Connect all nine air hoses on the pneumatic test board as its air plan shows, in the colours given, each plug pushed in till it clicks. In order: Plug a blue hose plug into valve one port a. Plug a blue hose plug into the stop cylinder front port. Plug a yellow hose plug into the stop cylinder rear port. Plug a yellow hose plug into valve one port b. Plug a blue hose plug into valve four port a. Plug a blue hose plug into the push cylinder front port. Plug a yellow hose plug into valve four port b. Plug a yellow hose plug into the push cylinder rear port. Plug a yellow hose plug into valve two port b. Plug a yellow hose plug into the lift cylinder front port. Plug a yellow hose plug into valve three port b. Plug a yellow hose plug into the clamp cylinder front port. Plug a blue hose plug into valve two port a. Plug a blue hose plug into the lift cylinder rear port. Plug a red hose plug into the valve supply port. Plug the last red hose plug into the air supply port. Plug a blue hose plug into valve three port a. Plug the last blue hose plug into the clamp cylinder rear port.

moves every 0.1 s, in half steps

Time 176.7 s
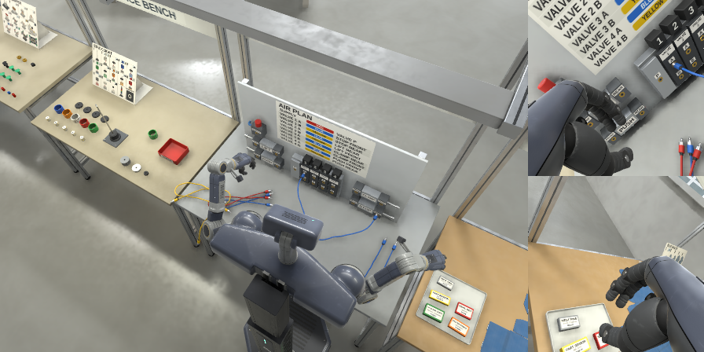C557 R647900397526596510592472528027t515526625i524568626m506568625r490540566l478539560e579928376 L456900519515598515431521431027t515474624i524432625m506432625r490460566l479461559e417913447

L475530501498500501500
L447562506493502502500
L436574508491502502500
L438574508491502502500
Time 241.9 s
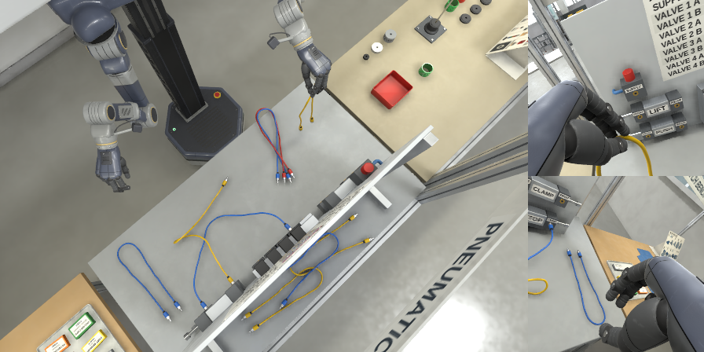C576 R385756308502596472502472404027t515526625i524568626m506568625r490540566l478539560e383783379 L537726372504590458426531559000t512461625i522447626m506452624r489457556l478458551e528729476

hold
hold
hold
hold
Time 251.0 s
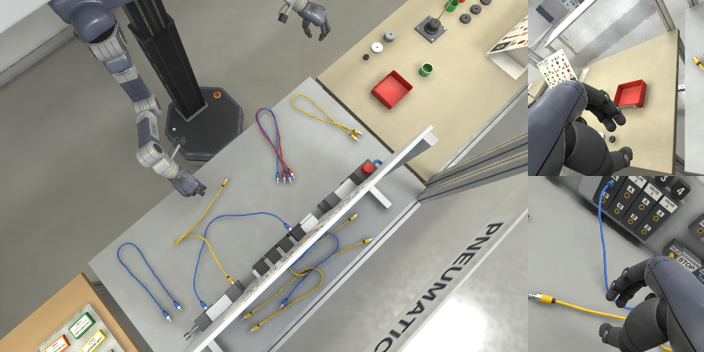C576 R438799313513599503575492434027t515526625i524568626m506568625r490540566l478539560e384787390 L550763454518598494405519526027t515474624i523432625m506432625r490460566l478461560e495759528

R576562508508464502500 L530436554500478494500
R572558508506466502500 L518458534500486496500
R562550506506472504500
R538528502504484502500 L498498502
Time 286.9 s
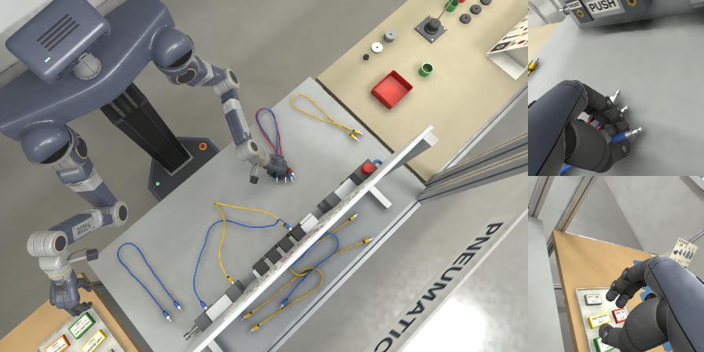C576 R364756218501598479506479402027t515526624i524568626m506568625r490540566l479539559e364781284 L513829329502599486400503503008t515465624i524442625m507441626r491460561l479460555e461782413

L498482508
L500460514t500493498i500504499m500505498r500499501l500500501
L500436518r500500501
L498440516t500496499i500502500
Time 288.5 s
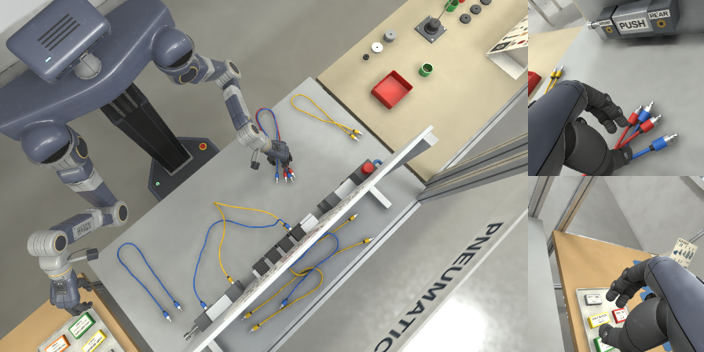C576 R365756218501598479506479402027t515526624i524568626m506568625r490540566l479539559e363781284 L515811338502599486400503503024t515473624i524435625m506434625r490460566l479461559e462779420

hold
L498502498t500498500i500501500m500502500
L498520476500502500500m500502500
L496538452
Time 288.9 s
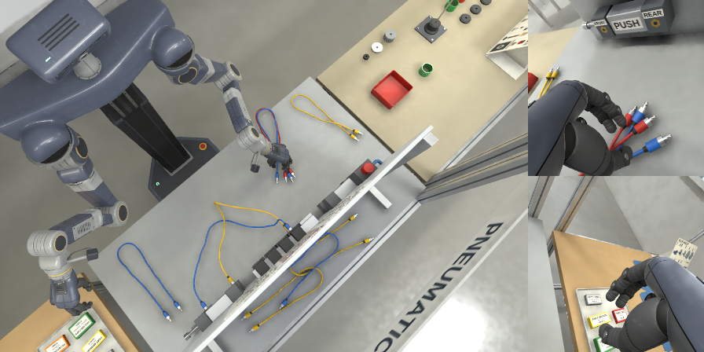C576 R365756218501598479506479402027t515526624i524568626m506568625r490540566l479539559e364781284 L514815334502599486400502504023t515472624i524434625m506434625r490460566l479461559e463780418

L494548440500502500500
L494548442
L494548460498502498500
L496546478498502498500e502504486
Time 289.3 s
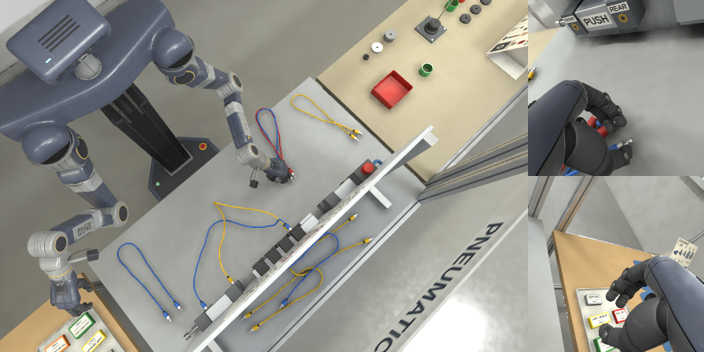C576 R365756218501598479506479402027t515526624i524568626m506568625r490540566l479539559e364781284 L513824324502599486400502505022t515472624i524434625m506434625r490460566l479461559e464782409

L498536492
L498524500
L498512502
hold
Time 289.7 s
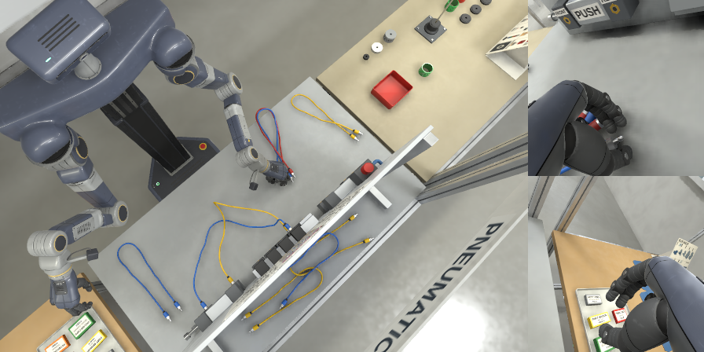C576 R364756218501598479506479402027t515526624i524568626m506568625r490540566l479539559e364781284 L513830323502599486400503506022t515472624i524434625m506434625r490460566l479461559e464783408

hold
L500502502
L500502504
L500502516m500500501
L500502528
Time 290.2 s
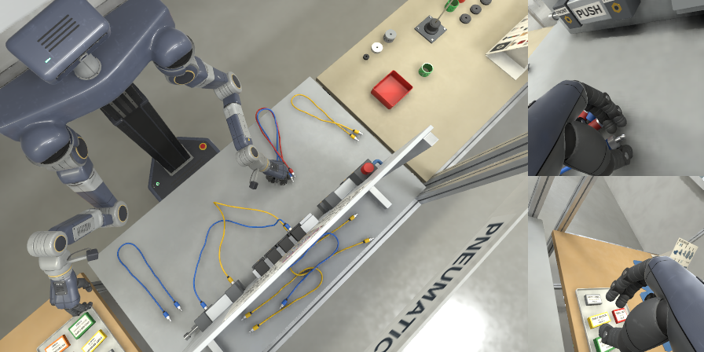C576 R365756218501598480506479402027t515526624i524568626m506568625r490540566l479539559e363781284 L513830324502599486400503506022t516471624i524434625m506435625r490460566l479461559e463783409

L500500534
L500500532
L500502520
hold
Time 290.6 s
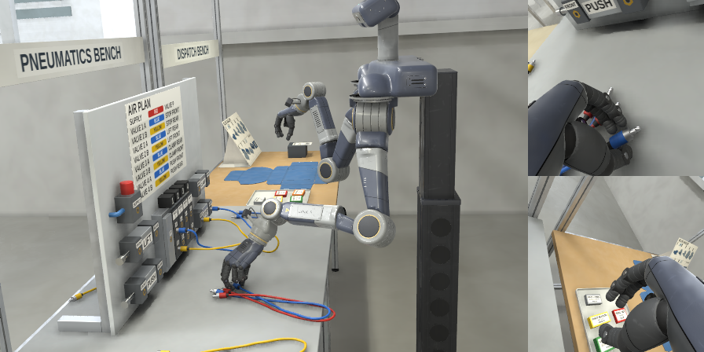C514 R516602822486598515433479571027t515526624i524568626m506568625r490540566l479539559e558627771 L471676641489599510581503559021t515472624i524434625m506436625r490460566l479461559e566629610

Lm500498501
hold
hold
Lt500499500i500501500m500501501
Lt500495500i500504500m500505500
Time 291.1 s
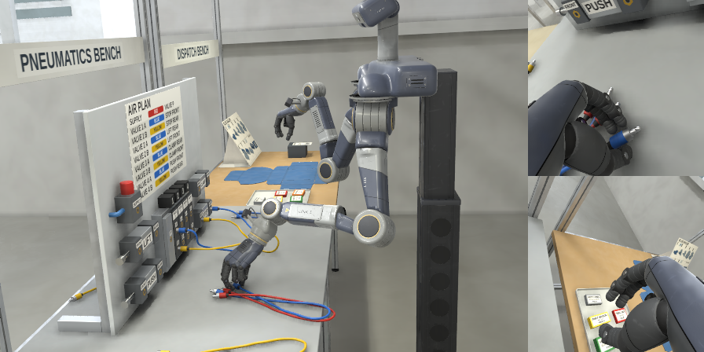C514 R516603822486598515433479571027t515526624i524568626m506568625r490540566l479539559e558627771 L471676641489599509581503559021t515472624i524435625m506436625r490460566l479461559e566629610

hold
Lt500495500i500505500m500506500
Lt500496500i500505500m500505500
Lt500501500i500505500m500499500
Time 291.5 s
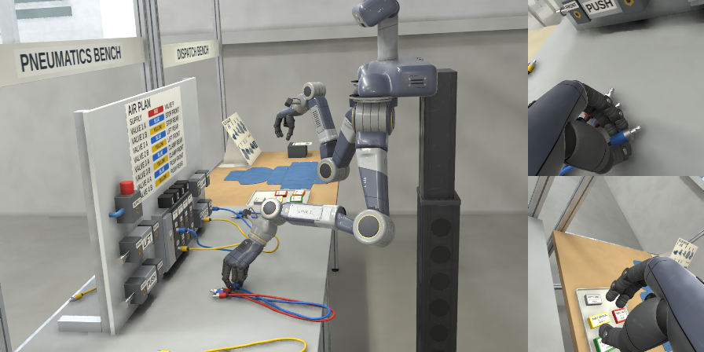C514 R515602822486598515433479571027t515526624i524568626m506568625r490540566l479539559e558627771 L471676641489599509581504559012t515468625i524440626m507441626r490460566l479461559e566629609

L504502501t500497499i500501499m500501499
Lt501487496i499504498m499505498r500500499l500500499
L504490498t502478492i498508497m499511496r500500497l500500497
L507474495t503474490i498512496m499512495l501500497
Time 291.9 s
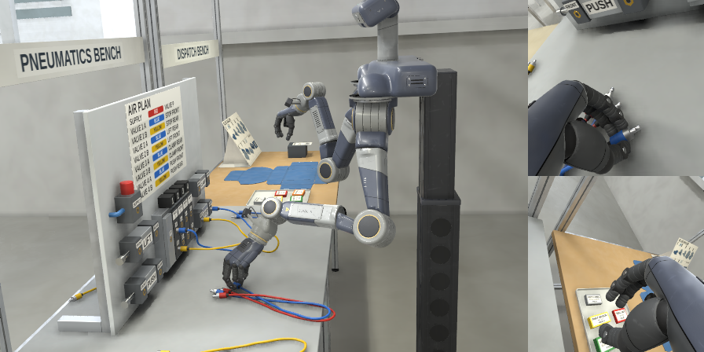C514 R515603822486598515433479571027t515526624i524568626m506568625r490540566l479539559e558627771 L472676641489599510581503559010t515466624i524440625m506441625r490460565l479461558e566629609

L509452489t502476490m499512494r500500497
L511434486m499513494r500500497l501499498e495488481
L510446488l500500498
L505476494r500500497l500500498
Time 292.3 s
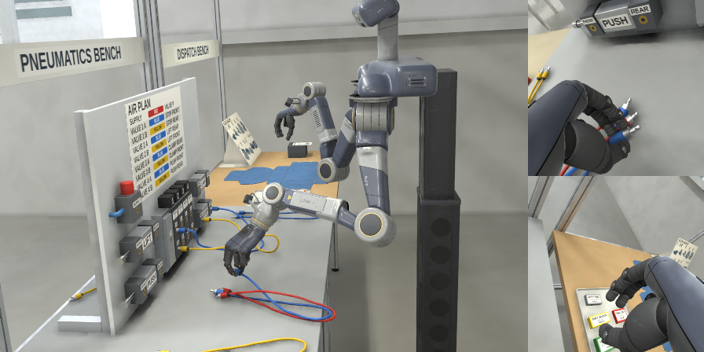C514 R516602822486598515433479571027t515526624i524568626m506568625r490540566l479539559e558627771 L473664638489599510581503559009t515465624i524441625m505441625r490460561l479460555e566627606

Lr500500497l500500498
hold
Lr500499498l500499498
L503498500
L502490504501498498500
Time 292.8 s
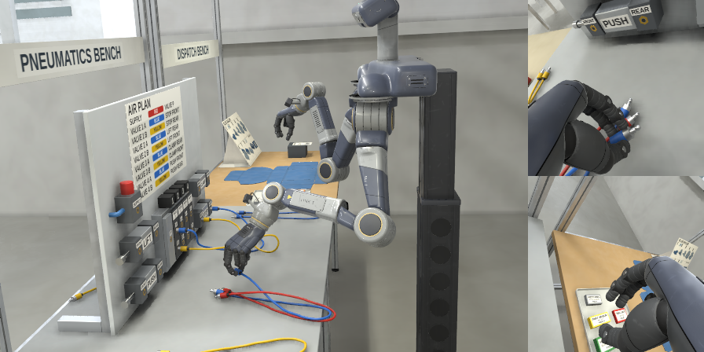C514 R515602822486598515433479571027t515526624i524568626m506568625r490540566l479539559e558627771 L473664639489599510581503559009t515465624i524441625m505441625r491459558l479460552e566627606

L498466519505494497500r499499499l500499499
L495442535508488496500
L495432545509484495500e431494516
L493432553512484494500i497513495r500499499e417486513
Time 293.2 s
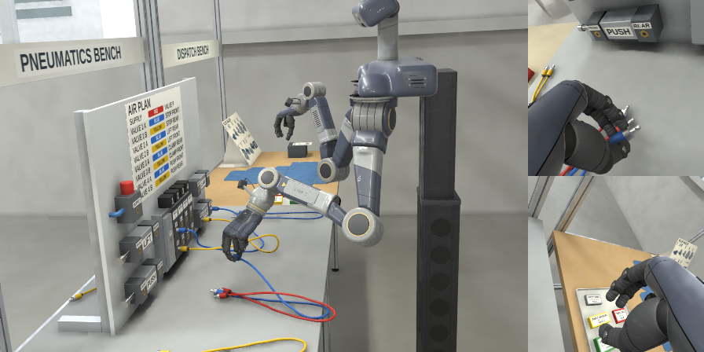C514 R515602822486598515433479571027t515526624i524568626m506568625r490540566l479539559e558627771 L472653645491599514576497565009t515465624i524441625m505441625r490459557l478459551e556627609

L491444565514482496500e413482522
L488458575515478494500e414482533
L487474582515478494500e421482544
L487486585517478495500e433484551
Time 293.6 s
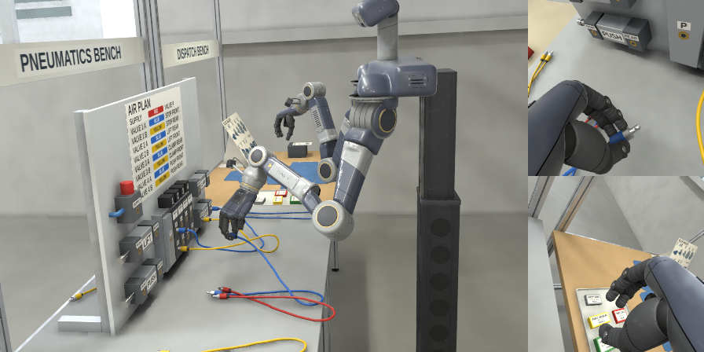C514 R515602822486598515433479571027t515526624i524568626m506568625r490540566l479539559e558627771 L470644659492597523566488574009t515465624i523440625m505441625r490458556l478459551e538623616

L488494588518478497500e443486554
L488496588517478498500e449486556
L487498585517476498500e455486559
L487500585517476498500e461486561
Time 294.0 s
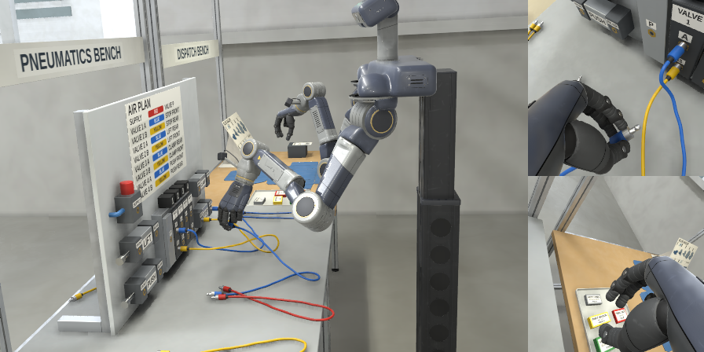C514 R515603822486598515433479571027t515526624i524568626m506568625r490540566l479539559e558627771 L466643681489593534550475583009t515465624i523440625m505441625r490458556l478459551e527620628

L489500586516478500500e466484560
L489500586517476501500e471484561
L489500584520474501500e478484562
L488500581520474501500e482484560
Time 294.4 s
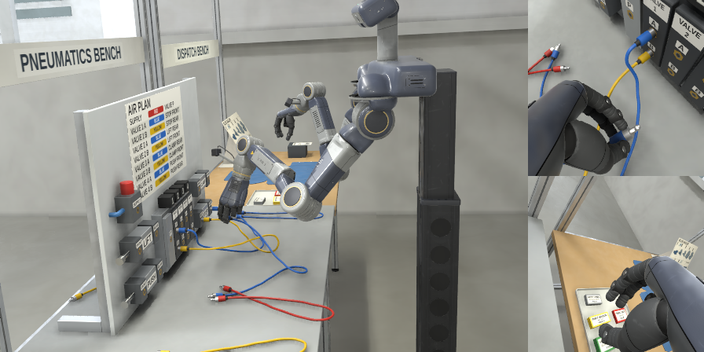C514 R515603822486598515433479571027t515526624i524568626m506568625r490540566l479539559e558627771 L463643699483589542536466587009t515465624i523440625m505441625r490458556l478459551e521617642

L489500576519474502500t501477491r500499499e485484557
L480504566517476504500e487482551
L460512550515478504500
L445520533513482503500
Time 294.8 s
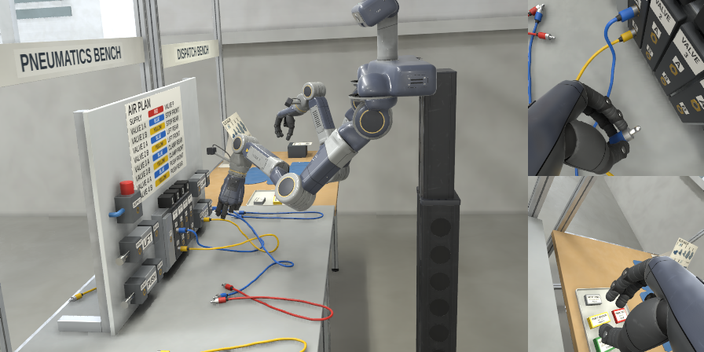C514 R516602822486598515433479571027t515526624i524568626m506568625r490540566l479539559e558627771 L457645716472582550518454587009t514465624i523441625m505441625r490457556l478459551e518613654

L448518517509488502500
L461512504504494501500
L481506498
L497500495502500501500
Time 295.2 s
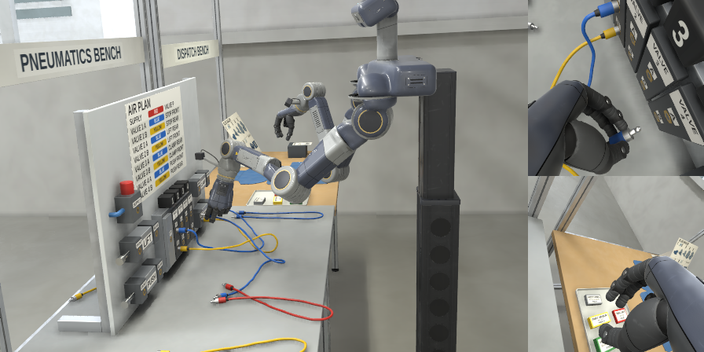C514 R515603822486598515433479571027t515526624i524568626m506568625r490540566l479539559e559627771 L448648719469580551513450586009t514465624i523441625m505441625r490457556l478459551e516610658

hold
L503498497
hold
hold
hold
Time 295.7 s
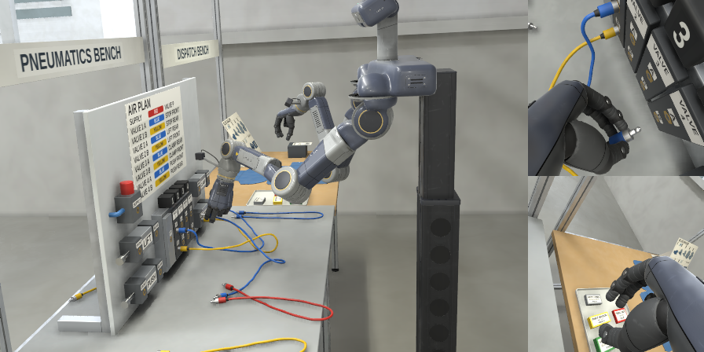C514 R515603822486598515433479571027t515526624i524568626m506568625r490540566l479539559e559627771 L448648719469580552513450586009t513465624i523441625m505441625r490457556l478459551e516610657

hold
hold
hold
L488494496498504490500
L475490495498510483500
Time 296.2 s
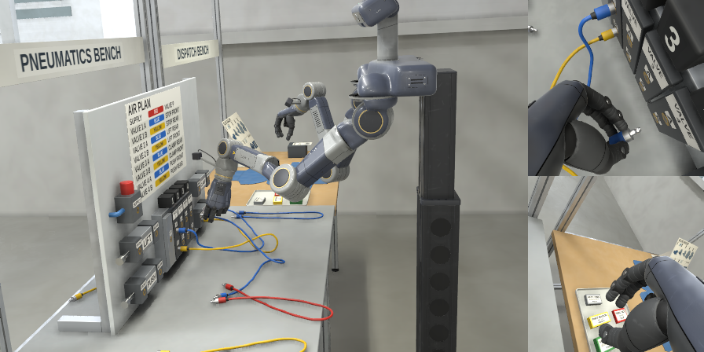C514 R516602822486598515433479571027t515526624i524568626m506568625r490540566l479539559e558627771 L446647719473582551513450586009t513465624i523441625m505441625r490457556l478459551e515608658

L470490499499508489500
L470496502t504476491i499511496m500514493
L473498501
L480498502500500500500
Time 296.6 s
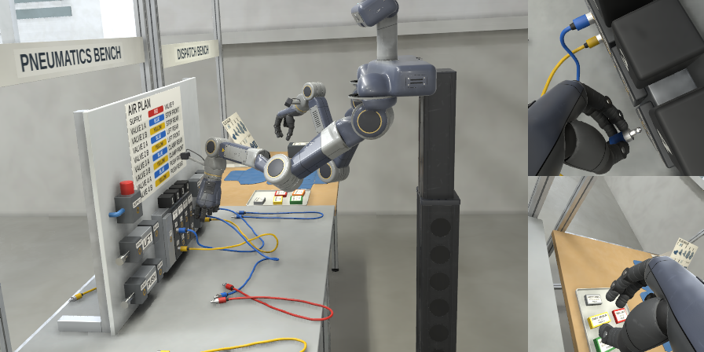C514 R515603822486598515433479571027t515526624i524568626m506568625r490540566l479539559e559627771 L440647719478583552513450586009t514466624i523442625m505441625r490457556l478459551e511602662

L486496501
L488496498
hold
hold
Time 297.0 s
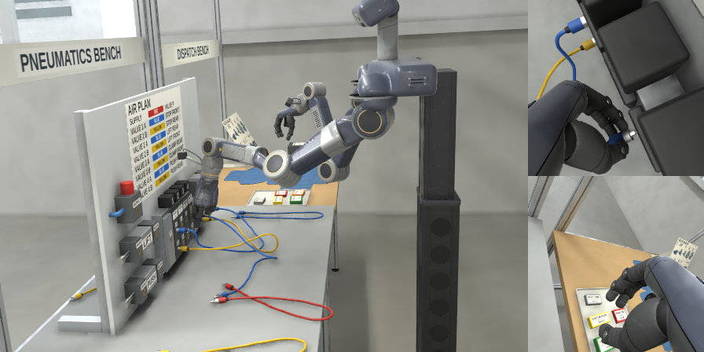C514 R516602822486598515433479571027t515526624i524568626m506568625r490540566l479539559e559627771 L438647720478583551513450586009t513466624i523442625m505441625r490457556l478459551e510599664

hold
L497496497
L495492496t506476491
L494490495
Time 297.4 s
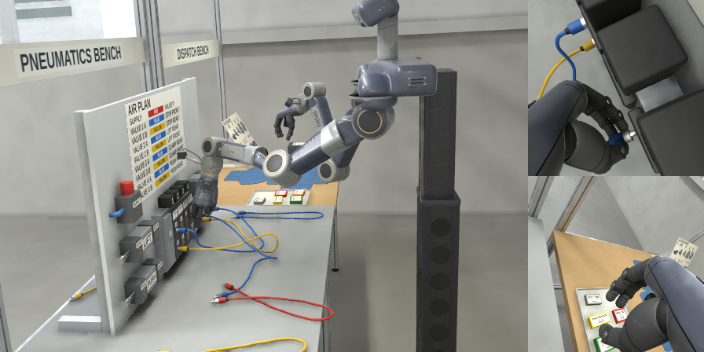C514 R516603822486598515433479571027t515526624i524568626m506568625r490540566l479539559e559627771 L438646719478583551513450586009t513466624i523442625m505441625r490457556l478459551e510599664

L493490496
L487492497
L484494500
L487496500
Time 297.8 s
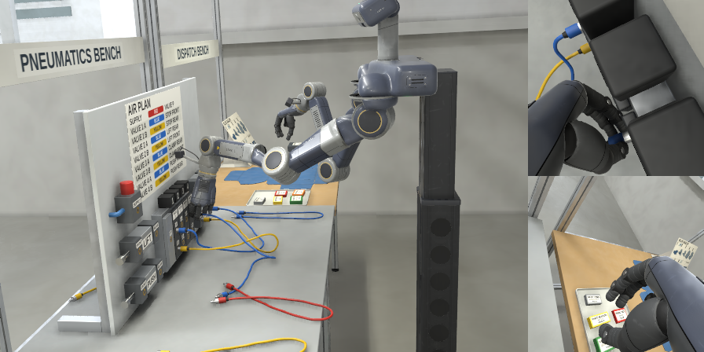C514 R516602822486598515433479571027t515526624i524568626m506568625r490540566l479539559e558627771 L436646719478583551513450586008t512465624i523443625m505441625r490457556l478459551e509597665

hold
hold
L497498497t506481493i499507497m500511494
L504498495t502494498i500502499m500504498
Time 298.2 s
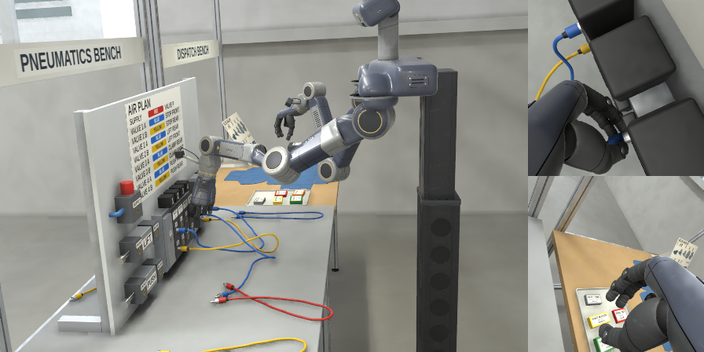C514 R516603822486598515433479571027t515526624i524568626m506568625r490540566l479539559e558627771 L436646719478583552513450586009t513466624i523443624m505441625r490457556l478459551e509597665

L514502496501496506500t500501500i500499500m500499500
L523506498502494510500t499502500i500498500m500498500
L530508498501494511500t499503500i500497500m500497500
L533508498502494510500t499503500i500496500m500496500e512528479
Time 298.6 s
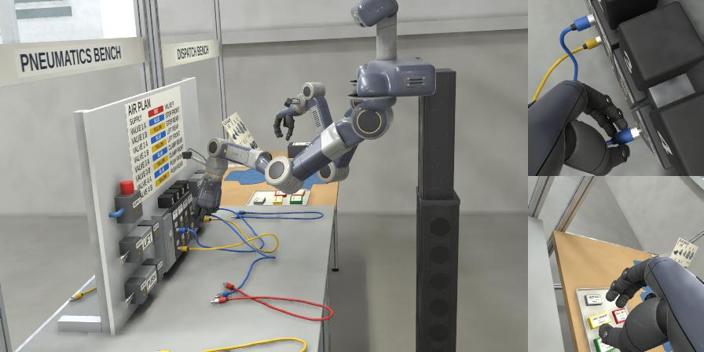C514 R515603822486598515433480571027t515526624i524568626m506568625r490540566l479539559e558627771 L439647719472581551513450586014t513469624i524440625m505439625r490457556l478459551e512603662

L520502498502496507500t501506499i500493500m500494500r500502504l500501501
L507500498t502504500i500494501m501495500r500501504l501502505
Lm501497500r500502507l500501504
Lr500501505l500501503
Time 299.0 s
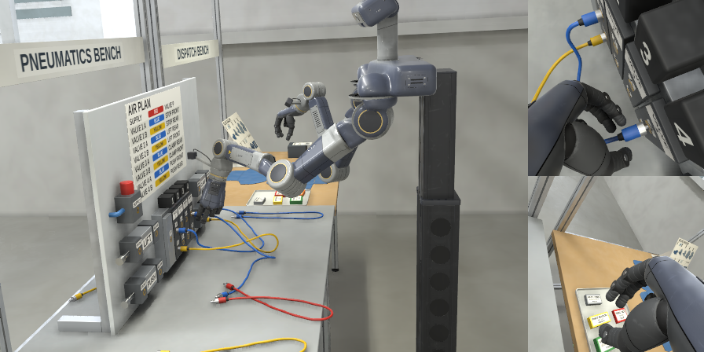C514 R516603822486598515433479571027t515526624i524568626m506568625r490540566l479539559e559627771 L441647719468580551513450586025t514474624i524433625m506433625r490459560l479460555e513605660

Lt501495500i500504500m501504500r500501506l500501505
Lt501494500i500505500m500505500
Li500506500m500505500
Lt500496500i500505500m500505500
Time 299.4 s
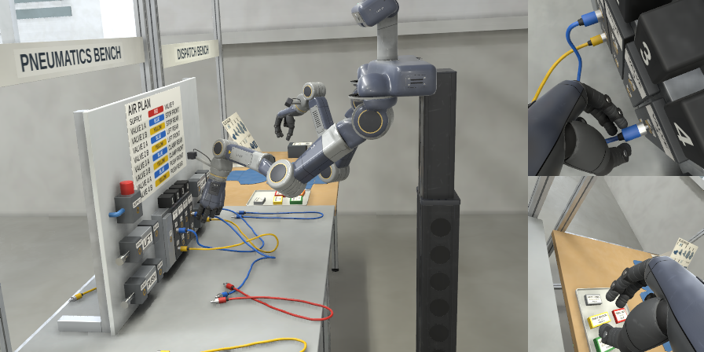C514 R516603822486598515433479571027t515526624i524568626m506568625r490540566l479539559e559627771 L441647719468580551513450586016t515469624i524438626m506438625r490460566l478461559e513605660

Lt500496500i500506500m500505500
Lt500496500i500506500m500505500
Lt500501500i500501500m500505500
L501498498t500501500m500505500
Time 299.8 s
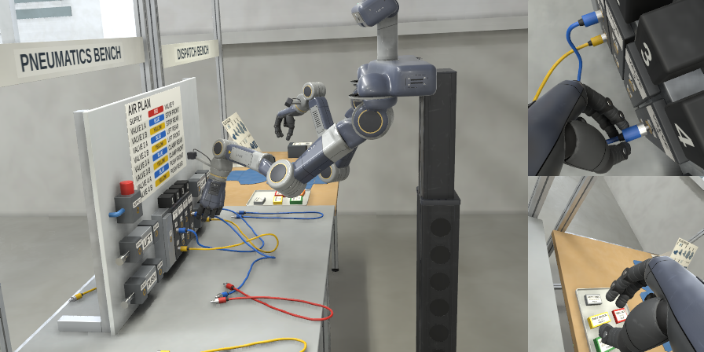C514 R516603822486598515433479571027t515526624i524568626m506568625r490540566l479539559e559627771 L441647719468580551513450586010t515467625i524441626m506444626r490460566l478461560e513605659

Lm500505500
Lt501492498i499506498m500502498
Lt502482494i498511496m500506496r500500497l501499498
L501498498t502483495i498511497
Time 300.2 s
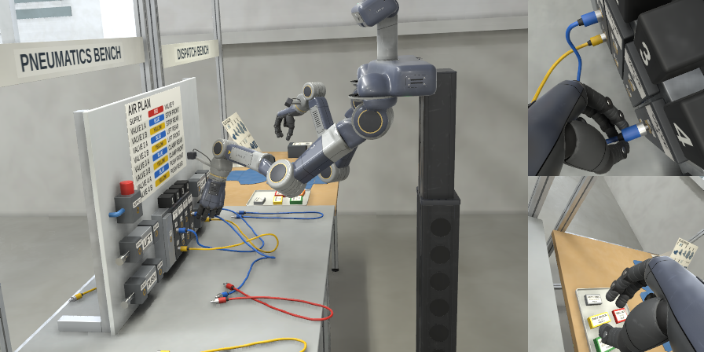C514 R515603822486598515433479571027t515526624i524568626m506568625r490540566l479539559e559627771 L441647719468580551513450586004t514464624i524442626m506448624r490460565l479461559e513605660

L498496499r500500497l501499497
L496494499t503485495r500500497l501500497
L487494500t504482494i498513496m499507497r500500497
L480496502t504478492i498514495m499508496r500500497l500500498
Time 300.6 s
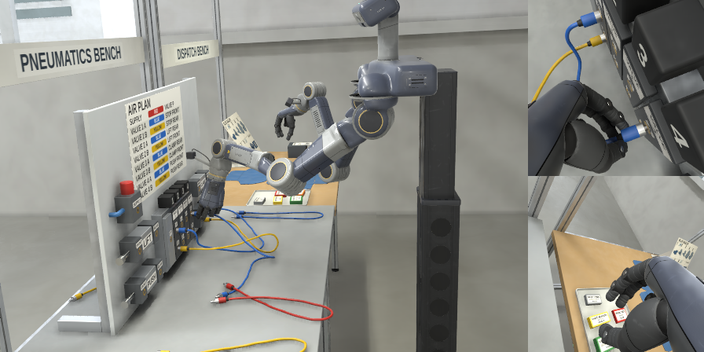C514 R516602822486598515433479571027t515526624i524568626m506568625r490540566l479539559e559627771 L441647719469580551513450586003t512463624i524443626m507448624r490460561l479460556e512604660

L475496503t505475490i497516494m499510495r500500497l500500498
L471496504t506472488i496518493m499511494l500500498
L475494503t507470486i496519492m498513493r500499497l500499498
Lt509470486l500499498
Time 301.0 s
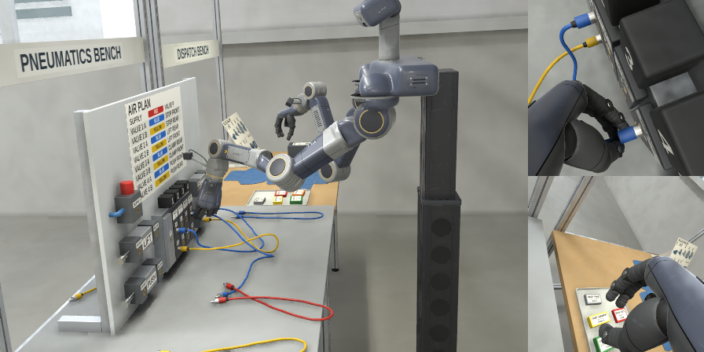C514 R516602822486598515433479571027t515526624i524568626m506568625r490540566l479539559e558627771 L439648720470581551512450586000t508462623i525444626m507450623r491459558l479460553e511602662

Li496519492
Li494518492r499499499l500499499
L484490500
L493490499
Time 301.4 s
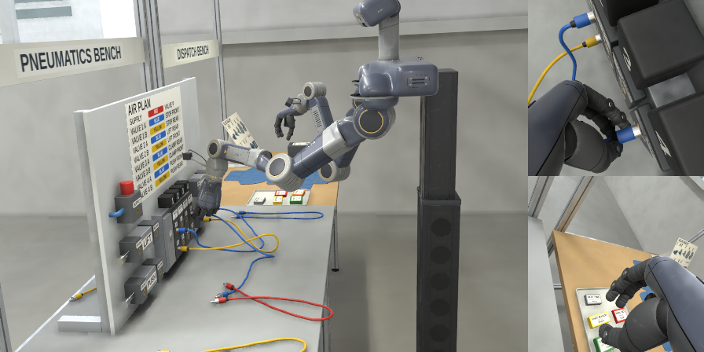C514 R516602822486598515433479571027t515526624i524568626m506568625r490540566l479539559e558627771 L438648720469580551512450586000t507461622i526444626m506451623r490458557l478459552e511602663

L503490497t511471487m499511494r500499499l500499499
L507492498
L510492498
L510492498
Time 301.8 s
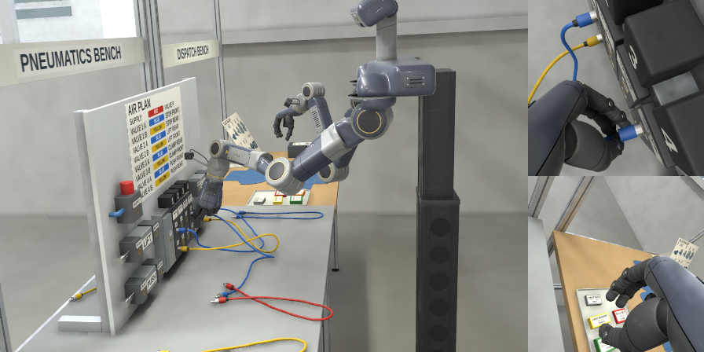C514 R515603822486598515433480571027t515526624i524568626m506568625r490540566l479539559e558627771 L439647720468580551512450586000t509460622i527443626m507451623r490458556l478458551e512604661

hold
hold
hold
Li493518493r500499500
Lt507482493i494514494m499503497r500500502l501501502
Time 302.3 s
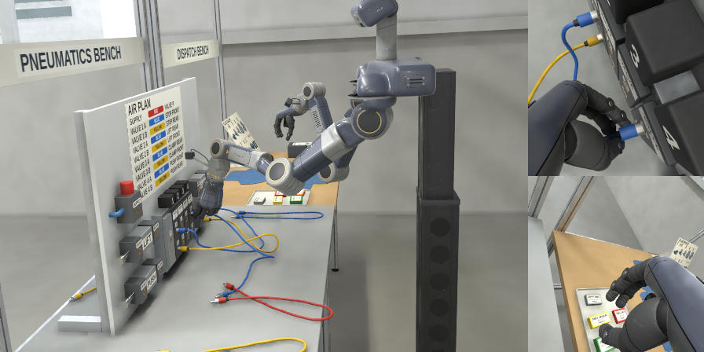C514 R515603822486598515433480571027t515526624i524568626m506568625r490540566l479539559e558627771 L440647720468580551513450586000t511459622i527442627m506452623r490458556l478458551e512604661

Lt505501500i498501498m501490501r500501506
Lt504515502i500491499m500483502r500503506l501503507
Lt503518502i499489500r500502507l500501504
Lt503517502i499491499m499487502
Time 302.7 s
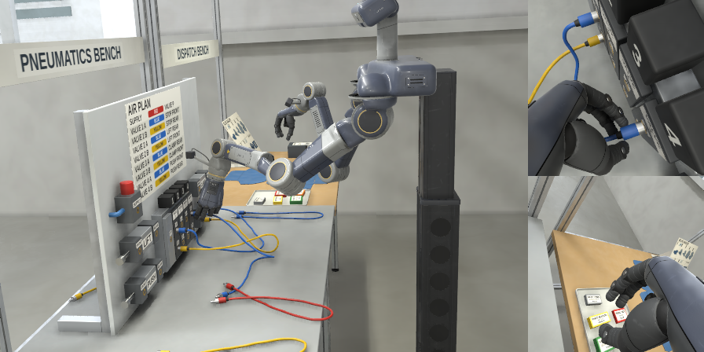C514 R516603822486598515433479571027t515526624i524568626m506568625r490540566l479539559e559627771 L440647720468580551513450586012t514466624i525437626m507440624r490460562l479460555e512604661

Lt501507500i499497499m500494500r500499503l500500502
Lt500501500i499501499m500497500r500500502
L504496495t500498500
L514480486i500501500l500500501
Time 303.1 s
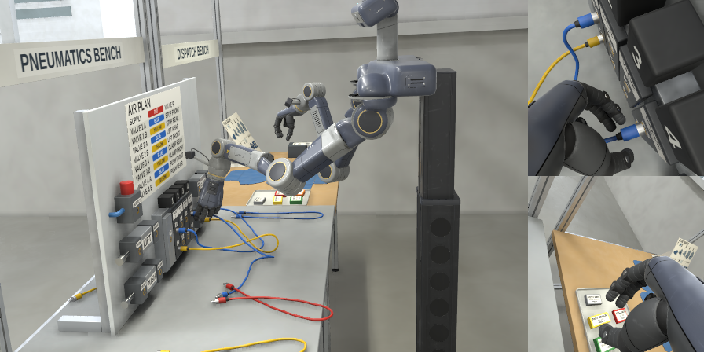C514 R515603822486598515433480571027t515526624i524568626m506568625r490540566l479539559e559627771 L440646720468580552513450586029t515476624i523432625m506432625r490460566l479460558e512604660

L527464473l500500501
L549456465497500500500
L569460463492500501500
L584474473489500501500e519528474
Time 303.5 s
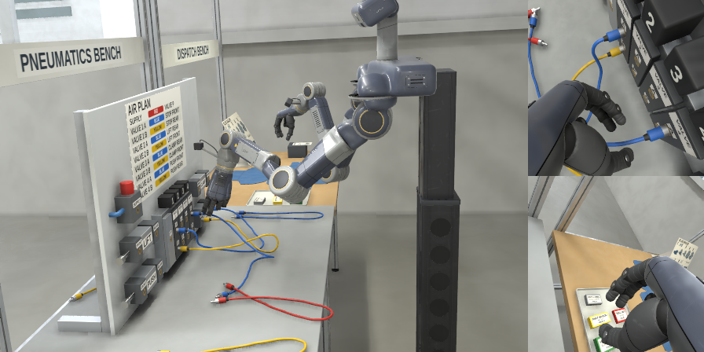C514 R515603822486598515433479571027t515526624i524568626m506568625r490540566l479539559e559627771 L450638713468581549513452587028t516475625i524432625m506432625r490460566l478460559e515609654

L588490484489500501500e520526482
L557498490492500501500
L521500496
hold
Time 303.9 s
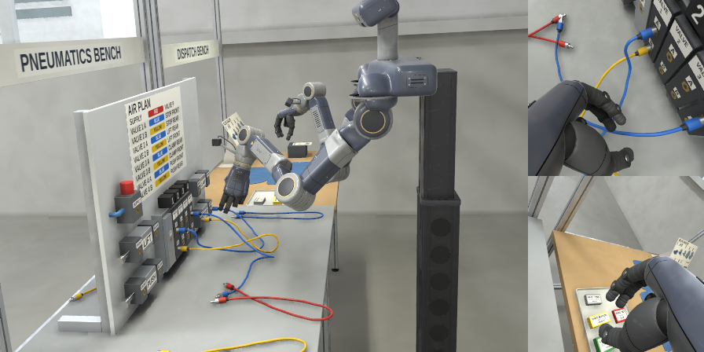C514 R516603822486598515433479571027t515526624i524568626m506568625r490540566l479539559e558627771 L462637711467583545514457589028t516475625i524432625m506432625r490460566l478460559e518613651

hold
hold
B496495500
B488487500
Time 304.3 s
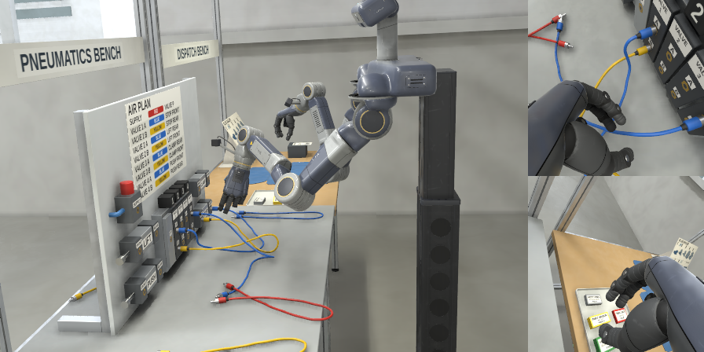C514 R516602822486598515433479571027t515526624i524568626m506568625r490540566l479539559e559627772 L462637711468583545514457589028t516475625i524432625m506432625r490460566l478460559e518613652

B479479500
B472471500
B466464500
B461458500
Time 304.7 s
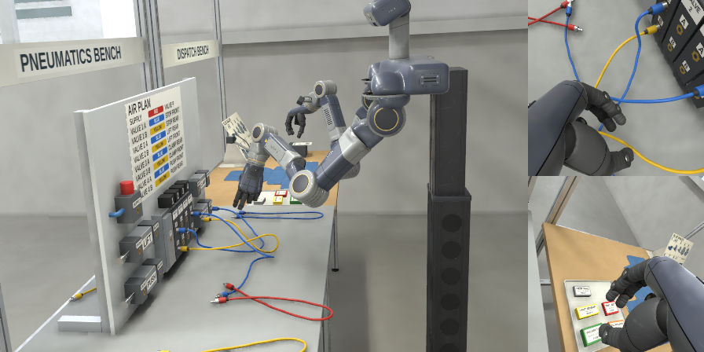C514 R529602832486598515433479571027t515526624i524568626m506568625r490540566l479539559e572627782 L475637721467583545514457589028t516475625i524432625m506432625r490460566l478460559e531613662

B458455500
B456453501
B456454501
B458456500
